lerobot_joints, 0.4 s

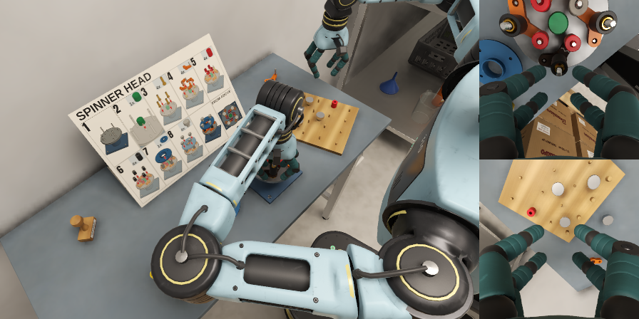R joints 95 72 -87 120 95 -96 6, 406 -283 176, 0 0 -100, 74 67 0, 32, tips 19 -24 131, 19 24 131, -19 24 131, -19 -23 131. L joints 83 34 -82 122 -93 96 -61, 358 64 138, 0 0 -100, -85 -53 0, 28, tips 18 22 131, 19 -22 131, -19 -22 131, -19 22 131. Torso joints 663. Base. Camera 184 406 739, 36 -44 -82, -82 -57 -5
{"right_j1.pos": 94.9, "right_j2.pos": 72.4, "right_j3.pos": -86.8, "right_j4.pos": 120.0, "right_j5.pos": 95.1, "right_j6.pos": -95.8, "right_j7.pos": 5.7, "right_grip.pos": 29, "right_thumb_x.pos": 18.8, "right_thumb_y.pos": -23.9, "right_thumb_z.pos": 130.8, "right_index_x.pos": 18.6, "right_index_y.pos": 24.2, "right_index_z.pos": 131.3, "right_middle_x.pos": -18.6, "right_middle_y.pos": 24.1, "right_middle_z.pos": 130.8, "right_ring_x.pos": -18.6, "right_ring_y.pos": -23.5, "right_ring_z.pos": 130.8, "left_j1.pos": 83.4, "left_j2.pos": 34.0, "left_j3.pos": -82.2, "left_j4.pos": 121.5, "left_j5.pos": -92.5, "left_j6.pos": 96.3, "left_j7.pos": -60.8, "left_grip.pos": 25, "left_thumb_x.pos": 18.2, "left_thumb_y.pos": 21.9, "left_thumb_z.pos": 131.3, "left_index_x.pos": 18.6, "left_index_y.pos": -21.8, "left_index_z.pos": 130.7, "left_middle_x.pos": -18.6, "left_middle_y.pos": -21.9, "left_middle_z.pos": 131.3, "left_ring_x.pos": -18.6, "left_ring_y.pos": 21.8, "left_ring_z.pos": 130.9, "t1.pos": 663.1, "forward.pos": 0.0, "left.pos": 0.0, "turn_left.pos": 0.0}

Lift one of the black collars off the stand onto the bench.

{"right_j1.pos": 94.9, "right_j2.pos": 72.4, "right_j3.pos": -86.8, "right_j4.pos": 120.1, "right_j5.pos": 95.1, "right_j6.pos": -95.8, "right_j7.pos": 5.7, "right_grip.pos": 29, "right_thumb_x.pos": 18.8, "right_thumb_y.pos": -23.9, "right_thumb_z.pos": 131.6, "right_index_x.pos": 18.6, "right_index_y.pos": 24.1, "right_index_z.pos": 131.3, "right_middle_x.pos": -18.6, "right_middle_y.pos": 23.6, "right_middle_z.pos": 130.9, "right_ring_x.pos": -18.6, "right_ring_y.pos": -23.4, "right_ring_z.pos": 130.9, "left_j1.pos": 81.8, "left_j2.pos": 34.2, "left_j3.pos": -83.8, "left_j4.pos": 121.7, "left_j5.pos": -95.0, "left_j6.pos": 94.7, "left_j7.pos": -60.9, "left_grip.pos": 25, "left_thumb_x.pos": 18.2, "left_thumb_y.pos": 22.1, "left_thumb_z.pos": 130.9, "left_index_x.pos": 18.6, "left_index_y.pos": -22.2, "left_index_z.pos": 130.8, "left_middle_x.pos": -18.6, "left_middle_y.pos": -22.4, "left_middle_z.pos": 131.0, "left_ring_x.pos": -18.6, "left_ring_y.pos": 22.2, "left_ring_z.pos": 131.0, "t1.pos": 663.1, "forward.pos": 0.0, "left.pos": 0.0, "turn_left.pos": 0.0}
